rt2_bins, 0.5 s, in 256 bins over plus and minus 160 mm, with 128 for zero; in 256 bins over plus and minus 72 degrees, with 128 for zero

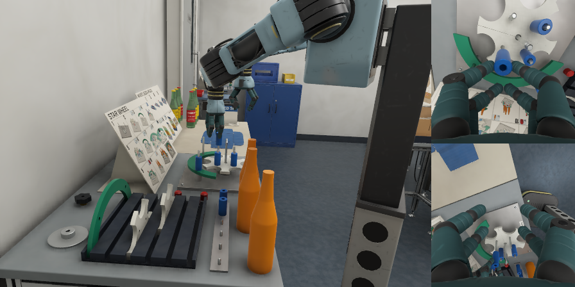R 462 -309 211, -2 -3 -100, -99 -14 3, 46, tips 18 -31 131, 19 31 131, -19 31 130, -19 -31 130. L 474 -80 136, 0 1 -100, -67 74 1, 19, tips 18 17 131, 19 -18 131, -19 -7 128, -19 9 128. Base. Camera -78 879 426, 47 -83 -29, -86 -50 4

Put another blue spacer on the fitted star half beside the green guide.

0 128 128 128 128 128 128 149 128 128 128 128 128 128 128 128 128 128 128 128 128 128 93 128 128 128 246 128 127 128 127 127 128 128 128 128 128 128 128 128 128 128
